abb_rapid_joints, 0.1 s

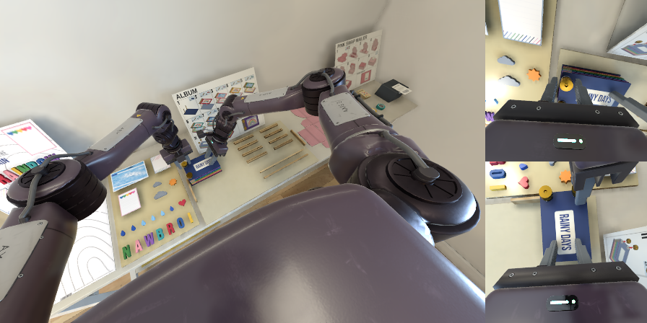R joints 79 37 -109 77 -43 19 43, 540 -112 70, 0 50 -86, 100 0 1, 34. L joints 77 -5 -99 38 -75 -2 -41, 573 -2 74, 0 0 -100, 9 -100 0, 34. Torso joints 804. Base. Head -31 58. Camera 116 -37 700, 45 -27 -85, -51 -86 0
T_ROB_R: MoveAbsJ [79.1,37.2,-108.6,77.0,-43.0,19.2,43.5], vmax, fine, tool0;
T_ROB_R: g_MoveTo 34.3;
T_ROB_L: MoveAbsJ [76.9,-5.2,-98.6,37.6,-75.0,-2.4,-41.4], vmax, fine, tool0;
T_ROB_L: g_MoveTo 34.2;
Set_torso [803.7];
Set_base [0.0,0.0,0.0];
Set_head [-30.8,58.0];

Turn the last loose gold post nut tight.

T_ROB_R: MoveAbsJ [78.9,37.0,-108.8,76.8,-42.9,19.1,43.4], vmax, fine, tool0;
T_ROB_L: MoveAbsJ [74.7,-5.7,-92.3,34.8,-76.9,-8.2,-15.8], vmax, fine, tool0;
Set_base [0.2,0.0,0.0];
